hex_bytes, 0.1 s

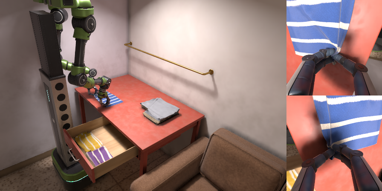R -304 940 1557, 21 96 18, 76 -28 59, 0, tips 0 -8 144, 12 4 146, -12 5 145. L -452 940 1735, 21 96 18, -73 27 -62, 0, tips 0 6 142, 12 -8 144, -12 -9 144. Base. Camera 1747, 2 47 88, 100 -4 0

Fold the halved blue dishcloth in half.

800800800800800800C358007B380780084980380084D802800800800800800800C1C80084480C8007C68078007CB80C800800800
